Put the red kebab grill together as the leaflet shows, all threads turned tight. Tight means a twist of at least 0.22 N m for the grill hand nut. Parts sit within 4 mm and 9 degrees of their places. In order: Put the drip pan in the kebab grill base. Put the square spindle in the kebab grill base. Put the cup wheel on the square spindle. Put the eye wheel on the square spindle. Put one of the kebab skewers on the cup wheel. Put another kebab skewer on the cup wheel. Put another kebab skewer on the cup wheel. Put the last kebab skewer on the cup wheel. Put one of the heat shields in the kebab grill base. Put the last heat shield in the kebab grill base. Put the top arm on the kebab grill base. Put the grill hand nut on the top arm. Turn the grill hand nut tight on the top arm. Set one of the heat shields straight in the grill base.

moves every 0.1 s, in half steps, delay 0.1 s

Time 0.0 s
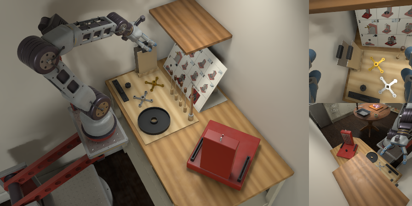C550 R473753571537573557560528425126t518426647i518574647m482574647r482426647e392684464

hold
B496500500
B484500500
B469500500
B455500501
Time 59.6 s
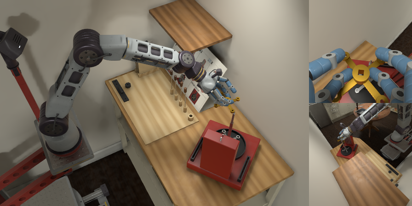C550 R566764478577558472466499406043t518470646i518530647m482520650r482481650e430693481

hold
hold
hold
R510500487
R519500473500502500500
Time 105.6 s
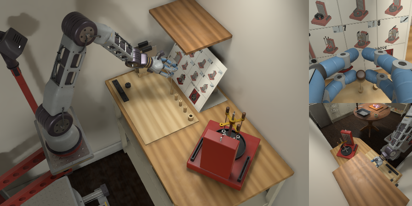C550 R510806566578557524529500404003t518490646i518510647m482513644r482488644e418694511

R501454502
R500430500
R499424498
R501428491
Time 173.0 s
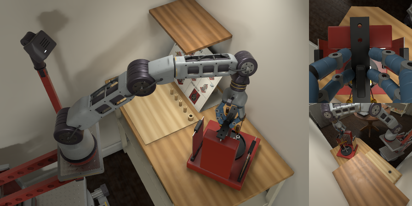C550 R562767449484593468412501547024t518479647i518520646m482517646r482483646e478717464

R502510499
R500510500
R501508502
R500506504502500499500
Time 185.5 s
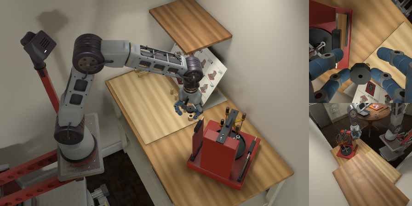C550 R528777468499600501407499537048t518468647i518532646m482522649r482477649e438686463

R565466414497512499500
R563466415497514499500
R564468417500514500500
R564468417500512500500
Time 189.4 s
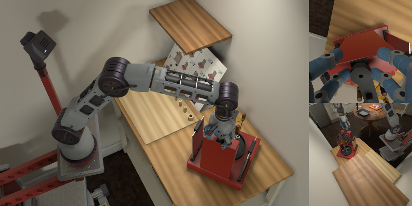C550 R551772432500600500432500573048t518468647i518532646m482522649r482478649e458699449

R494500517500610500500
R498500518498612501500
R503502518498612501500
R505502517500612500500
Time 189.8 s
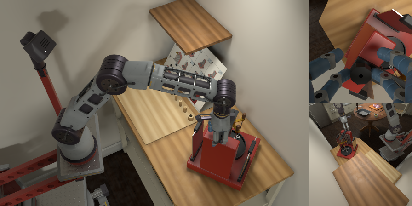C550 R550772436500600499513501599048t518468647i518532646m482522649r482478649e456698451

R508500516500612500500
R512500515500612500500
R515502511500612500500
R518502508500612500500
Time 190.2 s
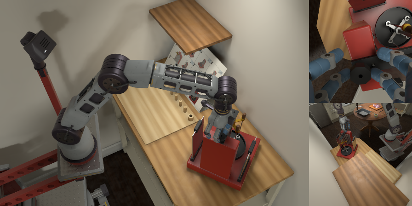C550 R551772439500600500580500559048t518468647i518532646m482522649r482478649e458699452

R519502505500612500500
R520500503500612500500
R518500497500612500500
R519502495500612500500
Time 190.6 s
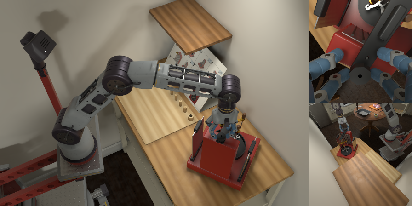C550 R555772440500600500599500483048t518468647i518532646m482521649r482477649e461701452

R518502491498612501500
R515500488498612501500
R511500485500612500500
R509500484499612498500
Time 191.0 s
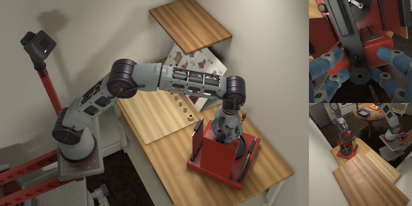C550 R558772438500600500556500417048t518468647i518532646m482521649r482476649e464704450

R506500483500612500500
R503500481498612501500
R500502483498610501500
R495502483498610501500
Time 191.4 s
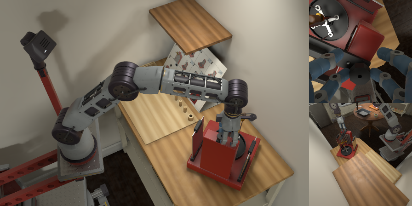C550 R559772434500600500489500401048t518468647i518532646m482521649r482477649e465705449

R492500484500612500500
R490500487500612500500
R487500490498612501500
R486502492498610501500
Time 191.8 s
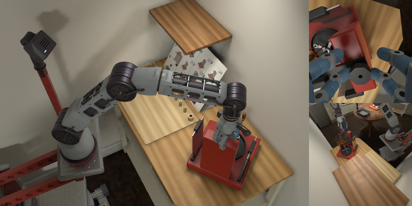C550 R557772431500600500415500447048t518468647i518532646m482522649r482478649e464704448

R485502495497594499500
R488500498500574500500
R493500498500542500500
R497502499500516500500
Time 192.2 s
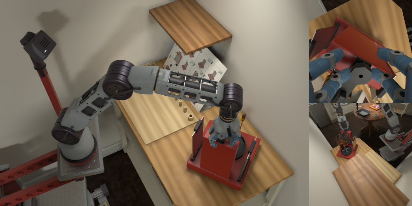C550 R554772430500600500400500496048t518468647i518532646m482522649r482478649e461702448

R500500500
hold
Rm500490497r500509497
Rm500496499r500503499
Rm500501500r500499500
Rt500499500i500501500
R501502502500494500500t500498500i500502500m500501500r500499500
R504502505500472500500t500498500r500499500
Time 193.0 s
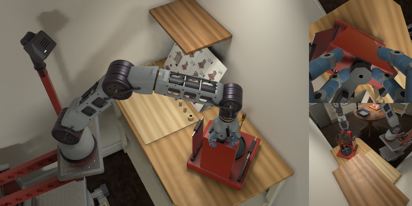C550 R554772430500600500400500499048t518468647i518532646m482524649r482476649e461702448

R507500512500444500500m500501500
R505500517500414500500t500501500i500499500
R503500518500394500500
R498500516500386500500t500502500i500498500m500500499r500500499
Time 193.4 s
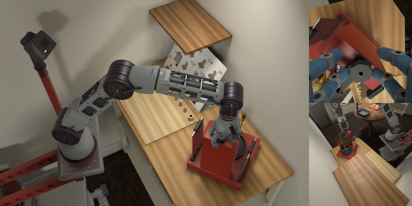C550 R555772433500600500412500453051t518467647i518533646m482525649r482475649e462702449

R494500513502386499500t500503500i500498500m500501498r500499498
R494498507502386499500t500503500i500497500m500503498r500497498
R498500501502384499500t500503500i500497500m500505498r500495498
R500500500500384500500m500504499
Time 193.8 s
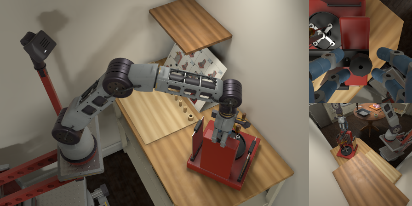C550 R555772435500600500474500403045t518470647i518531647m482526647r482474647e461701450

R500502500500384500500
R500500500500384500500
R500500500502384499500
R500500500502384499500
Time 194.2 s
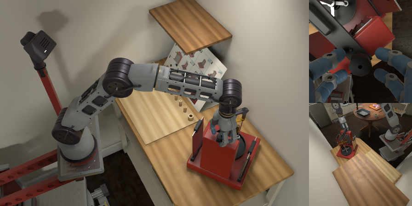C550 R555772435500600500555500416042t518471647i518529647m482529647r482471646e461701450

R500500500500386500500
R500500500500386500500
R500500500502384499500
R499500498502384499500
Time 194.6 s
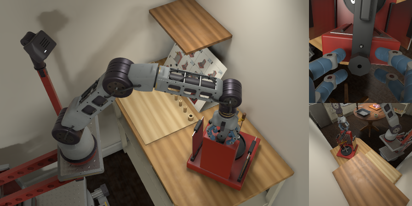C550 R555772435500600500599500484042t518471647i518529647m482530647r482471646e461701450

R500500500500384500500m500499500
R500500500500384500500
R500500500500384500500
R500500500500384500500
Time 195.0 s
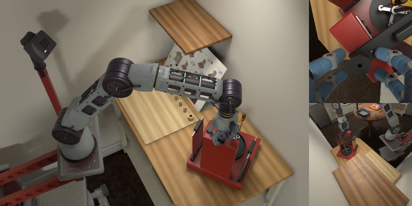C550 R554772435500600500578500562042t518471647i518529647m482529647r482471646e461701450

R500500500500384500500
R500500500502386499500
R500500500502386499500
R500500500500384500500
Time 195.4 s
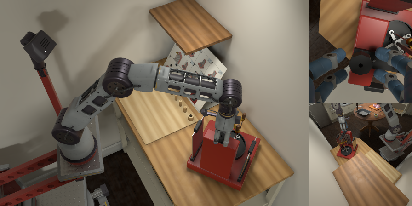C550 R554772435500600500517500599042t518471647i518529647m482529647r482471646e461701450

R500500500500386500500
R500500500500402500500
R500500500500424500500
R500500500500458500500
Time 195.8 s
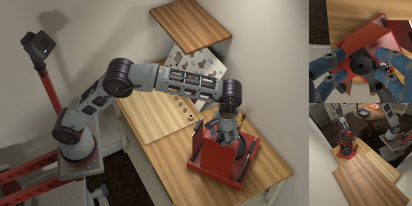C550 R554772435500600500437500578042t518471647i518529647m482529647r482471646e461701450

R500500500
R500500500500498500500
hold
hold
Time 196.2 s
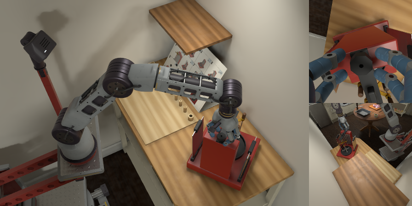C550 R554772435500600500428500569042t518471647i518529647m482529647r482471646e461701450

Rt500502500i500498500m500498500r500501500
Rt500505500i500495500m500495500r500505500
Rt500508500i500492500m500492500r500508500
R500500500500502500500t500510500i500490500m500489500r500511500
Rt500505500i500490500m500495500r500510500
Rt500505500i500495500m500495500r500505500
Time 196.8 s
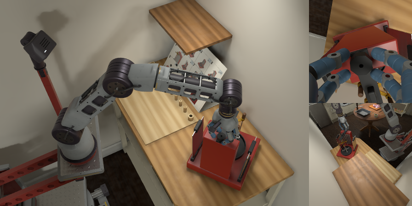C550 R554772435500600500428500570027t518479647i518522647m482521647r482478646e461701450

Rt500501500i500499500m500499500r500501500
R500500500500506500500t500507498i500492497m500489497r500508497
R500500500500528500500t500514495i500481492m500480492r500519492
R500500500500556500500t500517492i500476488m500475488r500524489
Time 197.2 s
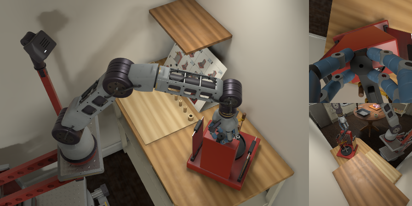C550 R554772435500600500430500571016t518484646i518517646m482516646r482484646e461701450

R500500500500584500500t500510496i500485494m500484493r500513495
R500500500500604500500t500507497i500488496m500487495r500509497
R500498500500614500500i500490496m500489495r500507497
R500500500498616501500t500506497i500490496m500490496r500507497
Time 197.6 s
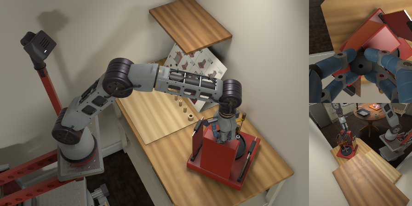C550 R554772435500600500487500599011t519487645i518514645m482513645r482488645e461701450

R502500499498616501500t499505498i500492497m500491497r500506498
R502500499500616500500m500492497r500506498
R500500500500616500500
R500500500500614500500
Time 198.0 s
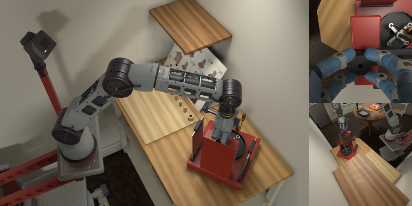C550 R554772435500600500565500576011t519486646i518513645m482513646r482487645e461701450

R502500499500614500500
R502500499500616500500
R502500499500616500500
R500500500500616500500
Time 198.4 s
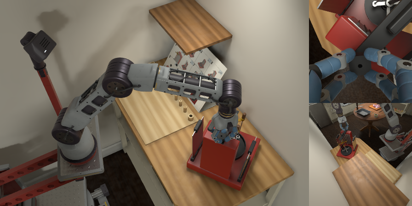C550 R554772435500600500600500504011t518485646i518513645m482513645r482487645e461701450

R500500500500616500500i500494497
R502500499498616501500
R502500499498614501500
R502500499500614500500
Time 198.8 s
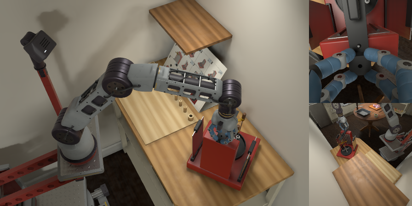C550 R554772435500600500570500429011t518485646i518513645m482513645r482487645e461701450

R502500499500616500500t500507497i500493498m500492497r500508497
R502500499500616500500
R503500501498616501500
R502500499498616501500
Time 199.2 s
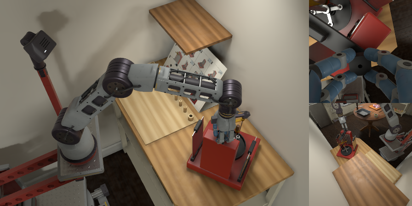C550 R554772435500600500495500400011t518486646i518513645m482513646r482487645e461701450

R502500499497616499500
R502500499499614498500i500492497m500490496r500508497
R502500499500614500500
R502500499500612500500
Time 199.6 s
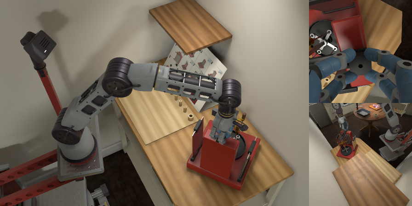C550 R554772435500600500423500436011t518486645i518513645m482513646r482488645e461701450

R502500499498598501500
R502500499498576501500
R502500499500544500500
hold
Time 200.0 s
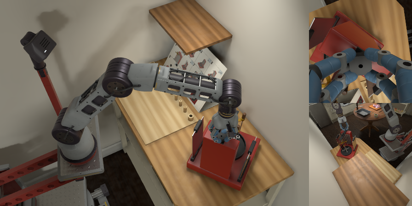C550 R554772435500600500400500494011t519486645i518514645m482513646r482488645e461701450

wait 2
Rt500503499i500496499m500495498r500504499
Rt500499500i500499500m500499500r500501500
Ri500501500m500501500r500499500
R501500497500494500500t500499500
R501502497500470500500t500499500i500501500m500501500r500499500
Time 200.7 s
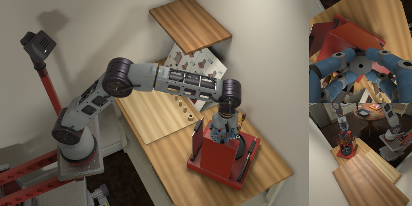C550 R554772435500600500400500497014t519485645i518515646m482515646r482487645e461701450

R499502498500442500500r500498500
R500500500500414500500t500495500i500505500m500505500r500494500
R500500500500396500500t500494501i500507500m500508500r500492501
R500500500500386500500i500507500m500508500r500492501
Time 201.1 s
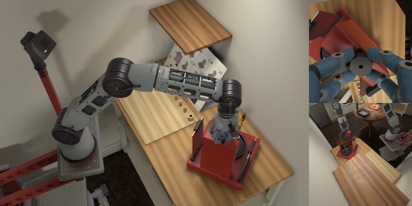C550 R554772435500600500408500461018t519483646i518518646m482517646r482483646e461701450

R500500500502384499500t500497501i500503500r500496501
R500500500502384499500t500498500m500501500
R500500500500384500500m500499500
R500500500500384500500
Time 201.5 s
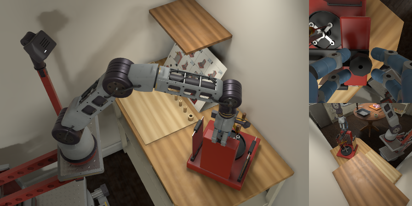C550 R554772435500600500476500403029t519478646i518523646m482524646r482477647e461701450

R500500500502384499500
R500500500502386499500
R500500500500386500500
R500500500500384500500
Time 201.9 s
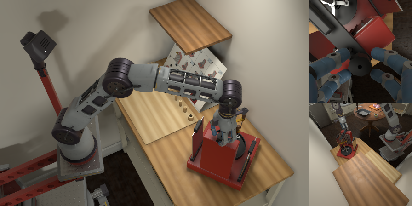C550 R554772435500600500556500417030t519477646i518523646m482523646r482477647e461701450

R500500500502384499500
R500500500502384499500
R500500500500384500500
R500500500500384500500
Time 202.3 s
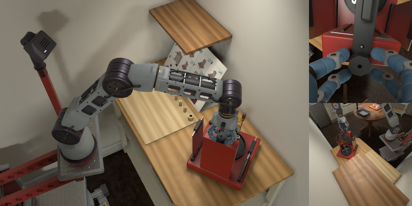C550 R554772435500600500599500486030t519477646i518523646m482523646r482477647e461701450

R500500500500384500500
R500500500502384499500
R500500500502384499500
R500500500500386500500
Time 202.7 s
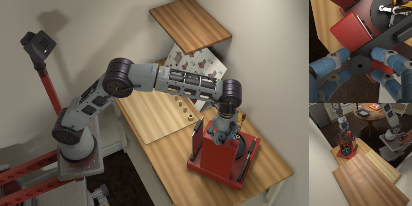C550 R554772435500600500583500555030t519477646i518523646m482523646r482477647e461701450

R500500500500386500500
R500500500500384500500
R500500500502384499500
R500500500502384499500
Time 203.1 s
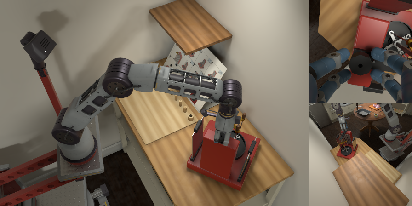C550 R554772435500600500516500599030t519477646i518523646m482523646r482477647e461701450

R500500500500388500500
R500500500499402498500
R500500500499424498500
R499500498500456500500
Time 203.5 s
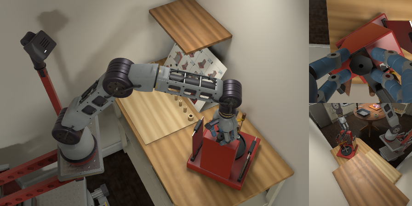C550 R555772435500600500441500581030t519477646i518523646m482523646r482477647e461701450

R500500500
hold
hold
Rt500503500i500497500m500497500r500503500
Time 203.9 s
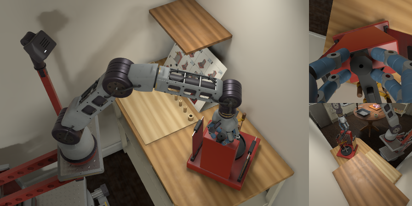C550 R554772435500600500427500568030t519477646i518523646m482523646r482477647e461701450

Rt500504500i500496500m500496500r500505500
Rt500504500m500496500r500505500
R500500500500506500500t500504500i500496500m500496500r500505500
R500500500500530500500t500504500i500496500m500496500r500504500
R500500500500556500500i500496500m500496500r500503500
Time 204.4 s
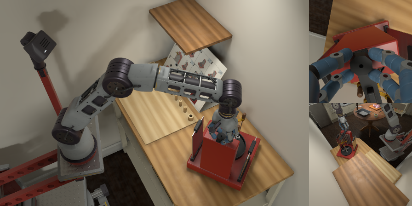C550 R554772435500600500428500569021t519482646i518519646m482519646r482482647e461701450

R500500500500584500500t500505498i500492497m500492497r500509497
R500500500500604500500t500510496i500485494m500484493r500516493
R500500500500614500500t500511495i500485494m500483493r500516493
R500500500500616500500t500511495i500484493m500483493r500515493
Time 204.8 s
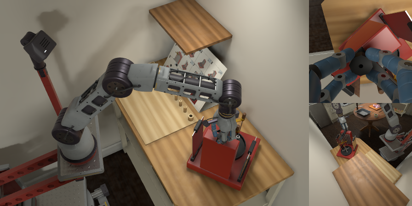C550 R554773435500600500485500599012t519486646i518514645m482514645r482489645e461701450

R500498500498616501500t499511496r500515494
R502498499498616501500i500485494m500486494r500514494
R502498499500616500500t499509497i500486495m500487495
R502498499500616500500t499508497i500487495r500513495
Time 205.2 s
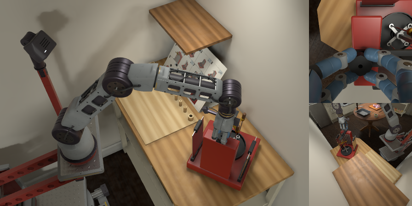C550 R554773435500600499563501577009t519487645i518513645m482512645r482489645e461701450

R502498499500616500500t499507497i500489496m500490496r500511496
R500500500500616500500t499506498i500491497m500492497r500509497
R500500500500616500500t499505498i500493497m500494498r500507497
R502500499500616500500t499504499i500494498m500495499r500506498
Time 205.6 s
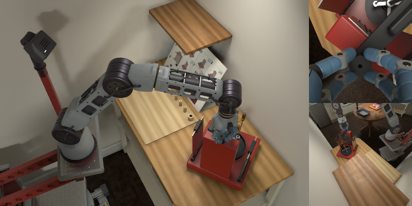C550 R554773435500600500600500505010t519487646i518513645m482512645r482488645e461701450

R502500499500616500500i500495499m500496499r500505499
R500500500500616500500t499503499i500496499r500504499
R500500500500616500500i500497499m500497499r500503499
R502500499498616501500t499502499i500498499m500498499r500502499
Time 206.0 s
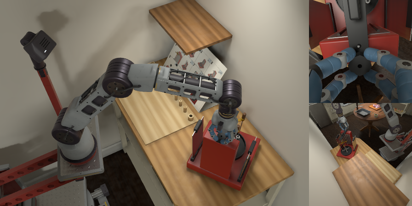C550 R554772435500600500571500430011t519486646i518513646m482513646r482487646e461701450

R503502501498616501500t499502500i500499500m500499500
R503502501500616500500t499501500i500500499m500500501r500501500
R503500501500616500500i500501500
R502502499498616501500
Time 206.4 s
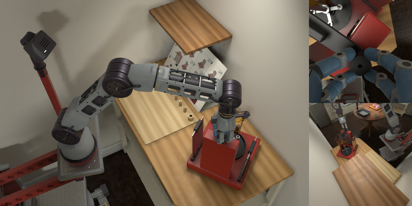C550 R554772435500600500496500400012t519486646i518514646m482513646r482487646e461701450

R502502499498616501500r500499500
R502502499499616498500r500499500
R502502499500616500500m500500499
R502502499498612501500t499500500
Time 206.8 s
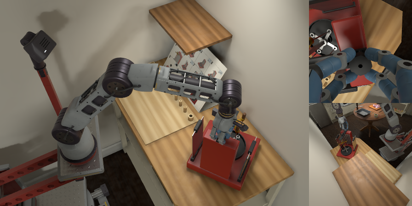C550 R554772435500600500423500436012t519486646i518514646m482514647r482487646e461701450

R502502499498596501500
R502502499500576500500
R502502499500544500500m500499500
hold
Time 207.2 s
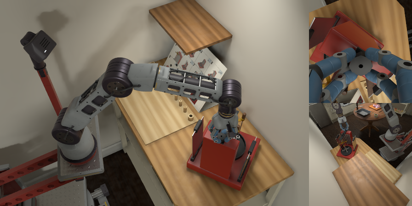C550 R554773435500600500400500494013t519486646i518515646m482515646r482487646e461701450

hold
R499502498500500500500
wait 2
Rt500498500i500502500m500501500r500497500
Rt500494500i500505500m500505500r500493500
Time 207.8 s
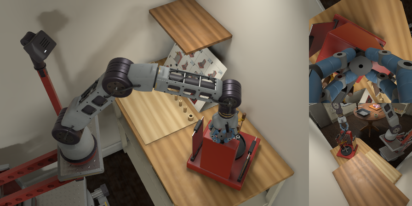C550 R554773435500600500400500497013t519486646i518515646m482515646r482487646e461701450

Rt500492501i500508501m500508501r500491501
R502500499500494500500t500493500i500508501m500508501r500492501
R500500500500470500500m500507501
R500500500500442500500i500502500m500503500
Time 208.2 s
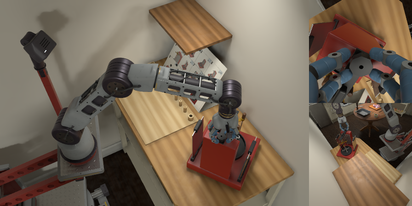C550 R555773435500600500400500493028t519478647i518522647m482522647r482478647e461701450

R500500500500414500500m500501500
R500500500500396500500m500499500
R500500500500388500500
R500500500502384499500
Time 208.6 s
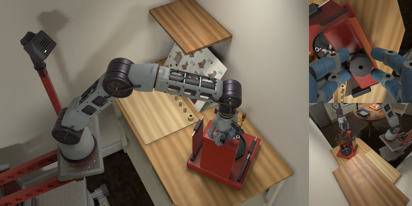C550 R554773435500600500431500428030t519477646i518523647m482523647r482477647e461701450

R500500500502384499500
R500500500500384500500
R500500500500384500500
R500500500500384500500
